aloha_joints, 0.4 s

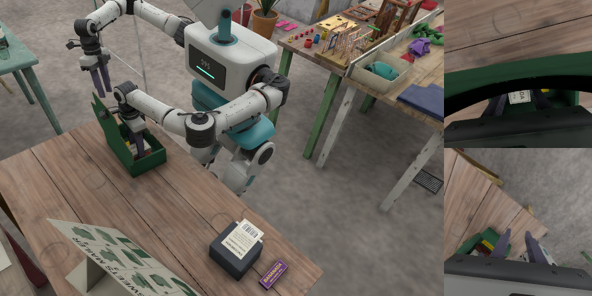R joints 127 74 -121 111 -71 85 -89, 398 -341 942, 1 17 -98, -85 -52 -10, 40. L joints 88 3 -91 83 -91 89 -103, 431 -56 860, 0 0 -100, -5 -100 0, 56. Torso joints 310. Base. Camera 774 745 1722, -50 -50 -71, -75 66 6
[1.544, 0.047, -1.589, 1.443, -1.590, 1.549, -1.797, 0.44, 2.218, 1.300, -2.113, 1.930, -1.247, 1.491, -1.551, 0.31, 0.310, 0.000, 0.000, 0.000]

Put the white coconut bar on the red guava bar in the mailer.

[1.501, 0.048, -1.624, 1.436, -1.629, 1.505, -1.802, 0.56, 2.217, 1.300, -2.113, 1.929, -1.246, 1.491, -1.551, 0.31, 0.310, 0.000, 0.000, 0.000]
